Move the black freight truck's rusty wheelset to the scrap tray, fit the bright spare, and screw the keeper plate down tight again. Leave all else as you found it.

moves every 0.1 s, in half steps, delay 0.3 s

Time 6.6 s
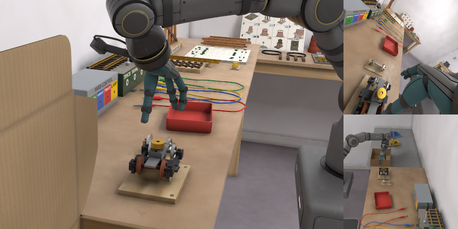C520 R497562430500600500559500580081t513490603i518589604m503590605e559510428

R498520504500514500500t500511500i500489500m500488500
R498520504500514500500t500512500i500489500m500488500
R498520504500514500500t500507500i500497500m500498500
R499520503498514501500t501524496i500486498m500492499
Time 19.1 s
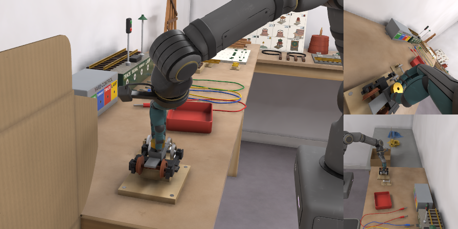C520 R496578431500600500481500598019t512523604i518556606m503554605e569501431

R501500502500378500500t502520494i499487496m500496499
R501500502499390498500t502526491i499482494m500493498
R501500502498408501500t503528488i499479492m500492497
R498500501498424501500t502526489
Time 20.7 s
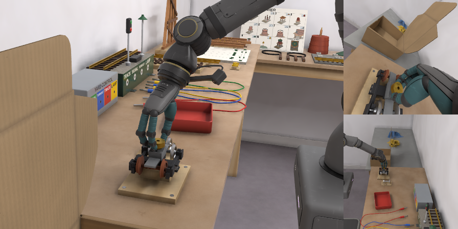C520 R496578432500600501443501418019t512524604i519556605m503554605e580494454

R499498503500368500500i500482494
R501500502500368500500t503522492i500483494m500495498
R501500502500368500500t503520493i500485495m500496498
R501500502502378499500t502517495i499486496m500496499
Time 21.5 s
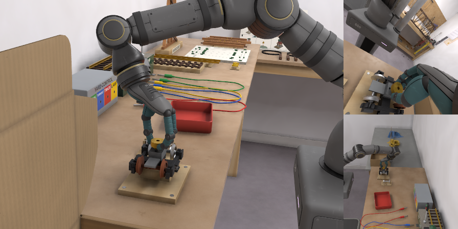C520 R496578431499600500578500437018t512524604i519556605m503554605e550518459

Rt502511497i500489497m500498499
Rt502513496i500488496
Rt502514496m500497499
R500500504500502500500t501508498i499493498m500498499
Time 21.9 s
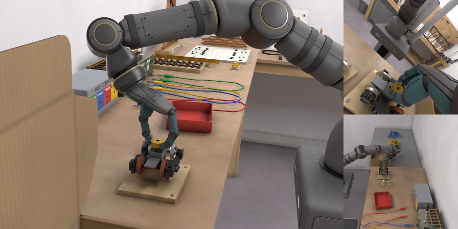C520 R496578431500600500594500465019t513523604i517556606m503554605e546522455

R500500504500504500500t500501500i499500500m500499500
R500500504500514500500t500499500i500501500m500501500
R499500503500534500500t501498500i500502500m500502500
R499500503500562500500t501498500i500502500m500503500
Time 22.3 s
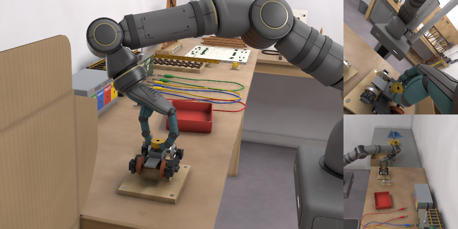C520 R496578431500600500594500465020t512523604i518557606m503554605e546523455

R501498502500592500500t501497500i500503500m500503500
R501498502498616501500t500493500i500507500m500508500
R501498502498628501500
R501498502498632501500i500504500
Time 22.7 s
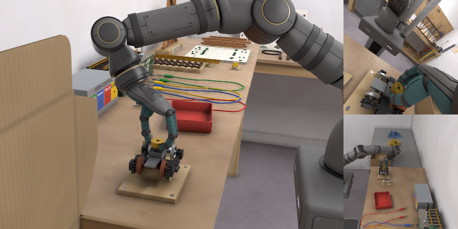C520 R496578432500600501582500443025t513521604i518559606m503557605e548521457

R501498502500632500500
R502498503500632500500
R502498503498632501500
R501498502498630501500
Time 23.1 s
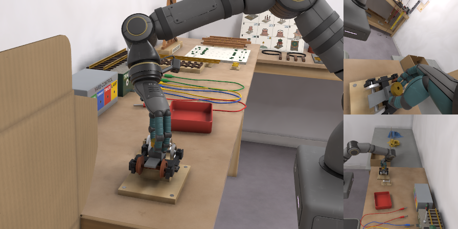C520 R496578431500600500521501402037t512515604i518565606m503564605e559509463

R501500502500630500500
R499500503500622500500
R499500503501604502500
R499498503499586503500
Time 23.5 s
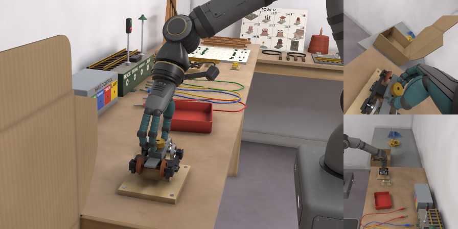C520 R496578432500600500445500417038t512514604i518565606m503564605e576497458

R500498500499574503500
R500498500498568501500
R499498498500564500500
R500498500500564500500
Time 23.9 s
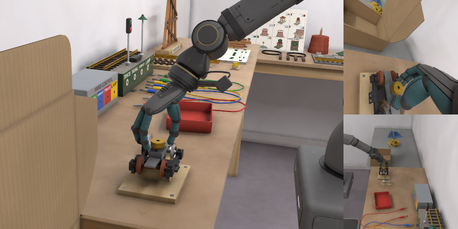C520 R496578432501600501409501459038t512514604i518565606m503564605e587492449

R498498501500562500500
R498498504500572500500e492502479
R498498504501590502500
R497498502501608502500
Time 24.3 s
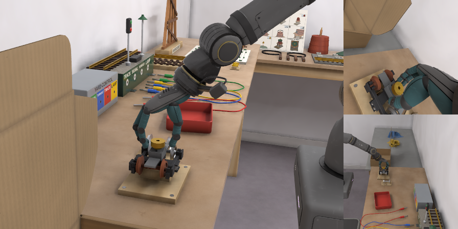C520 R497578431501600500400501502038t512514604i518565606m503564605e589491446

R497496502502622503500
R497498502501630502500
R498500501501632502500
R500500500501632502500
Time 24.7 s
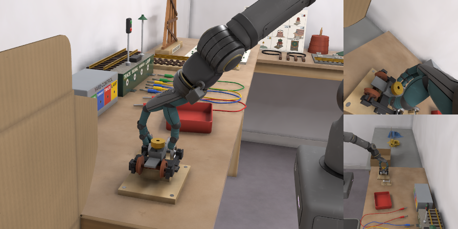C520 R497578432501600500416501553038t512514604i518565606m503564605e586492442

R500500500500632500500
R500500500502632499500
R501500502501632497500
R501500502502624499500
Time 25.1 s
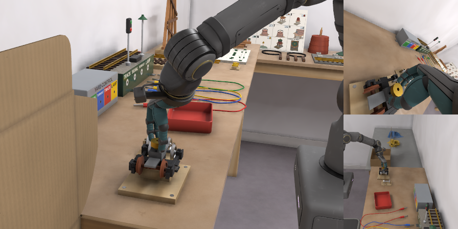C520 R496578432499600500479500598038t512514604i518565606m503564605e573498434

R501500502500604500500
R501500502500576500500
R501498502500544500500
hold
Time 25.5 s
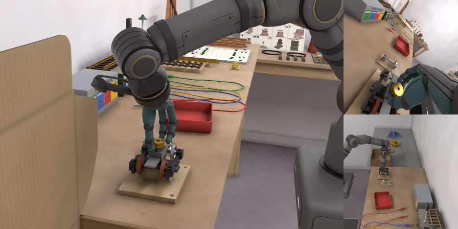C520 R496578431500600500554500584038t512514604i518565606m503564605e559510429

hold
hold
R499500503t500501500i500498499m501499500
Rt500507500i500492499m501493500
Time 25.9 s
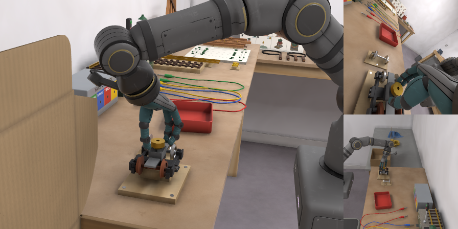C520 R496578431500600501574500567038t512514604i518565606m503564605e553515429

Rt500506500i500493500m500494500
R499498503498498501500t501514498i500491499m500496499
Rt500501500i500499500m500499500
R501498502500498500500t500500501m500496500
R501498502500496500500t500497500
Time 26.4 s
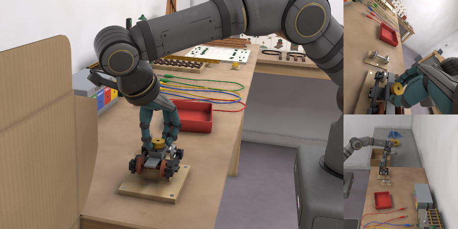C520 R496578431500600501574500568027t512519604i518559605m504559605e553516429

R501500502500490500500t500498500m500496500
R501500502500472500500t502522493i499486496m500494498
R501500502500450500500t505539482i499474490m500488495
R501498502500418500500t506543476i499472487m501487493
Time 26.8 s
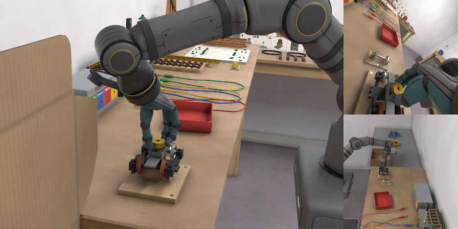C520 R496578431500600500572500569025t513520605i518559605m503556605e553515429

R501498502500392500500t504536481i499477490m501489494
R502498503500376500500t503538480i499475489m501487494
R502498503500370500500
R502498503502368499500t504534483i493482492
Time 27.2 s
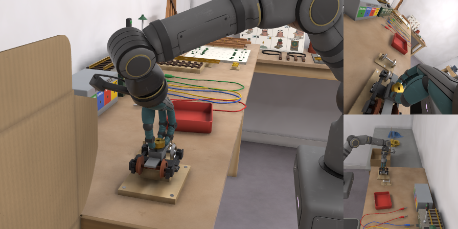C520 R496578431500600500552500585018t514524604i517555604m503555604e558511429

R505498504502368499500t504529487i495486494m500491497
R505498504500368500500t503522491i495490496m501493498
R503498505500368500500t502518494i495493498m501495499
R503498505500374500500t501515496i497493498
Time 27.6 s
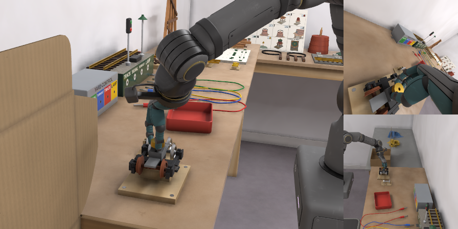C520 R496578431500600500480500598017t512524604i522552604m503555604e571500433

R503500505500380500500t499514496i499491498
R501500506500396500500i499490497m500494498
R501500506500414500500
R500500507501430502500t498517494i499488496m500493497
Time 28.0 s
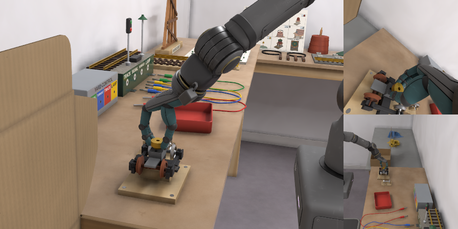C520 R496578431501600500412501547019t515524604i518556605m504556605e585493441

R500500507501436502500t498521492i499485495m501491496
R500500507498436501500t499523491i499484494
R498500508498432501500t499525490i498483494m501490496e483502526
R497498507498428501500i498482493
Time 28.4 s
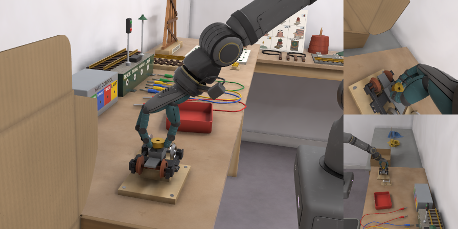C520 R497578431501600500400501497018t515525604i518556605m503556605e589491445

R497498507498422501500t499525489
R497498507498406501500t498525490
R496498505497388499500t498524490i499483494
R496498505497374499500t498523491i499484495e419540563
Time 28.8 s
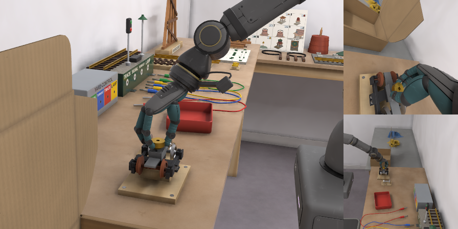C520 R497578431501600501407501463018t515525604i518555605m503556605e587492448

R494498506497370499500t498522491i499486495m501491497
R494498506498368501500t498521492i498488496m501492497
R495498503498368501500t498519493i498489496m501493497
R495498503498368501500t498517494i498490497m501493498
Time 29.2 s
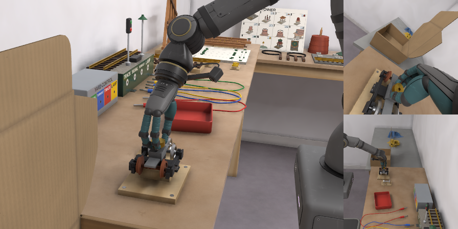C520 R497578431501600501455501411018t514524604i519554605m503555605e577495456

R494498501499368498500m500494498
R496498500499368498500i499490497
R496500500500372500500t497517494m500493497
R496500498500392500500t497518494i499488496
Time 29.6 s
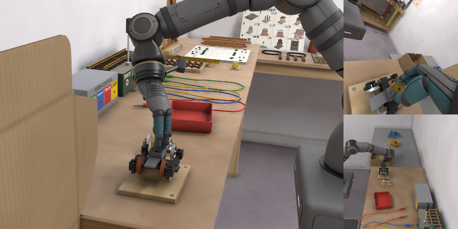C520 R497578432500600500532500405019t514524604i518555605m504556605e562507463

R496498498500416500500t498520493i499487496m501492497
R498498497500448500500t498521492i499486495m501491497
Rt498522492
hold
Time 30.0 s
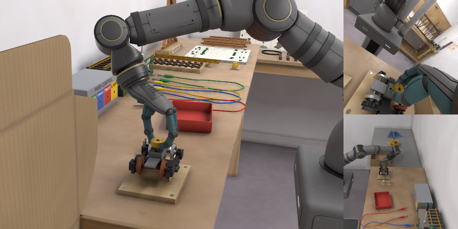C520 R496578432500600500587500450019t513524604i518555605m503556605e549519458

Ri498486495
hold
Rt499516495i498490497m500493498
R498498497499502498500t500506498i500496499m500498499
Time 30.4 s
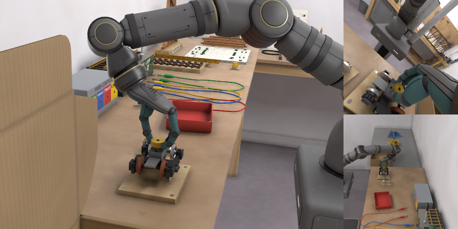C520 R496578432500600500594500465018t513524604i519555605m504556605e546522455

R498500497500508500500t500499500i501500500m500501500
R498500497500526500500t500499500i501501500
R499498498500550500500t499498500i500502500m500502500
R500498500500582500500t499498500i500502500m500502500
R501498502500608500500t499494500i499505500m500506500
R501498502498624501500t500493500i499508500m500506500
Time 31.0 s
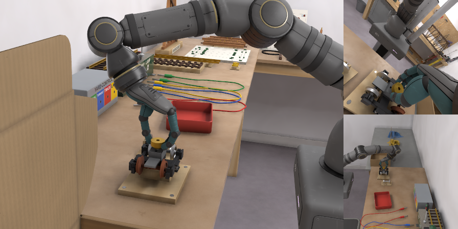C520 R496578432500600500592500460022t514522604i519557605m504558605e546522456

R502498503497630499500i499506500
R502498503497632499500i499503500
R502498503500632500500t500498500
R499498503500632500500
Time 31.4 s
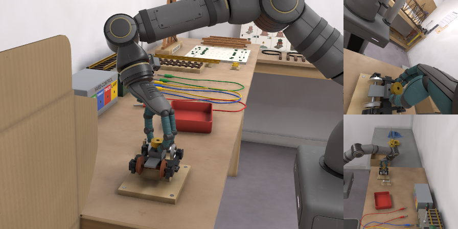C520 R496578431500600501556501417032t513518604i519562605m503562605e554513462

R499500503500632500500
R500500504498632501500
R502500503501628502500
R502500503501610502500
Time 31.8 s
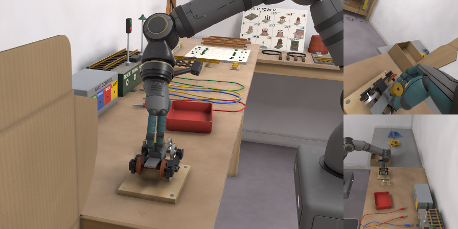C520 R496578431500600501480501402038t513514604i518565605m503564605e570500462

R501500502501590502500
R498498501498576501500
R497498499498570501500
R499498498498566501500
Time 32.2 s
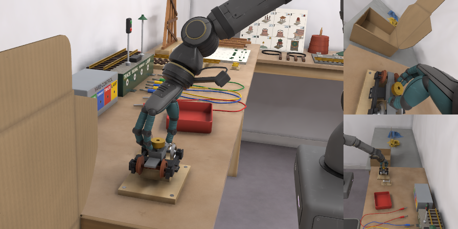C520 R496578432501600501423501437038t513514604i518565605m503564605e584493452

R499498498500564500500
R500498500500564500500
R498498501500566500500
R498498504501582502500
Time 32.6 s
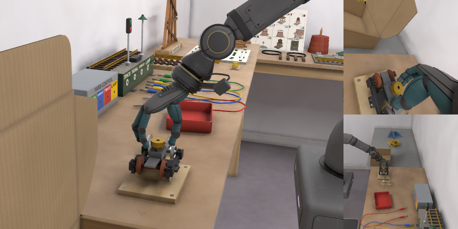C520 R497578432501600500401501483038t513514604i518565605m503564605e589491447

R496498505501602502500e469510472
R495496503502618503500
R496496500502628503500
R498498501501632502500
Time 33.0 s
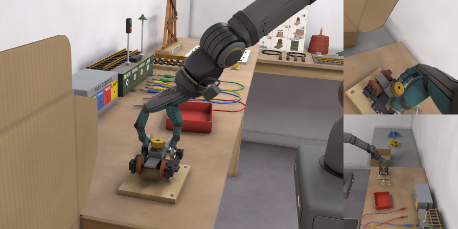C520 R497578431501600500401502517038t513514604i518565605m503564605e588491445

R500500500501632502500
R500500500500632500500
R501500502502630499500
R501500502502630499500
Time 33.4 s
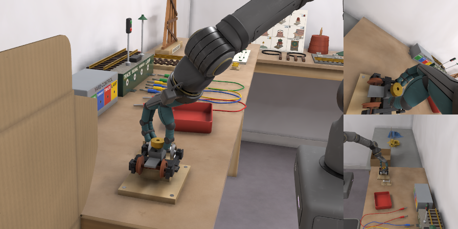C520 R496578432500600500436500576038t513514604i518565605m503564605e578495438

R501500502500628500500
R501500502500614500500
R499500503499590498500
R501500502499556498500
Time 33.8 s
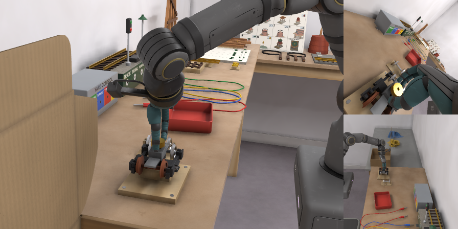C520 R496578431500600500519500598038t513514604i518565605m503564605e563505431

hold
R501498502500508500500
hold
hold
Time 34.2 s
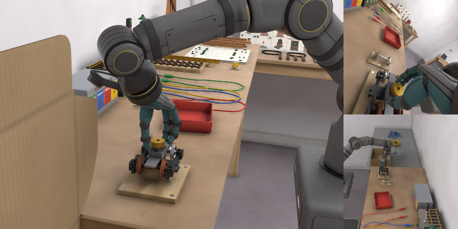C520 R496578431500600500570500571038t513514604i518565605m503564605e554515430

Rt500502500i500498500m500498500
Rt500507500i500493500m500493500
Rt500506500m500495500
Rt501514498i500491499m500496499
R499500503500498500500t499500500i500498500m500498500
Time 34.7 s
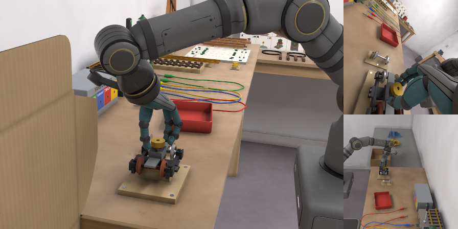C520 R496578431500600500573500569038t513514604i518565605m503564605e553515430

Rt500499500i500498500m500495500
R501500502500496500500t500496500i500501500
R501498502500490500500t501512498i500492498m500497499
R501498502500472500500t503531488i499480492m500492496
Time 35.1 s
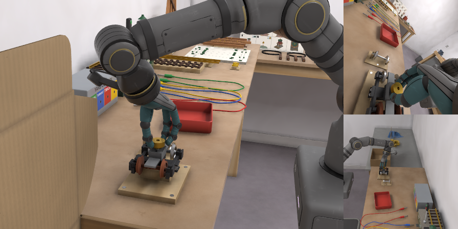C520 R496578431500600500573500569023t513522604i518558605m504559605e553515430

R501498502500450500500t506544475i499470485m500486493
R501498502500418500500t505537480i499473488m501488494
R501498502500392500500t504535482i499474489m501489495
R502496503500376500500t504532484i500475490m501490496
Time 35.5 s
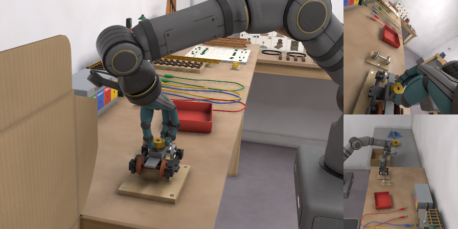C520 R496578431500600500568500573020t513523604i518556605m503555605e554514430

R500498504500372500500t503531485i500477491m500491496
R500498504500370500500t503530487i500478492m501492497
R499498503500370500500t502527489i500480493m501493498
R499498503500370500500t505522492i495485495m501495499
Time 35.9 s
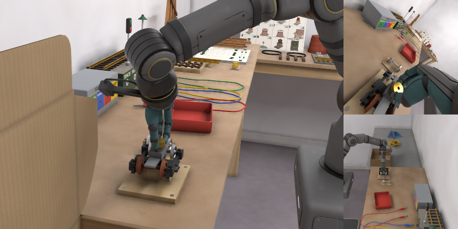C520 R496578431500600500517500599018t513524604i517556605m503554604e564505431

R499498503500372500500t507517494i495489496m500497499
R501498502500376500500t506513496i497491497m500499499
R501500502499384498500t505510498i497493498
R501500502497398499500t502509498
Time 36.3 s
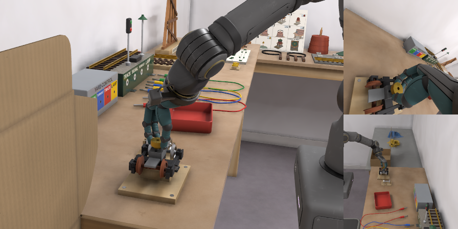C520 R496578431500600500442500582018t510524604i521554605m504554604e579495438

R498500501498414501500t501515496i499486496m500497500
R498500501499428503500t501522491i499480493m501494498
R498500501501434502500t502525490i499478492m501493498
R499500503500434500500
